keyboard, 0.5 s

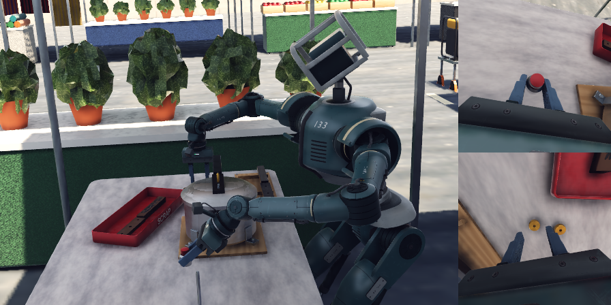R -145 734 2048, 1 100 1, -100 1 6, 44. L -151 713 1386, -74 67 7, 9 0 100, 31. Base. Camera 793, -1 30 96, 100 5 0

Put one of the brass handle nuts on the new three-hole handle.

R> d1 f25 s1 q32 x4 L> x31
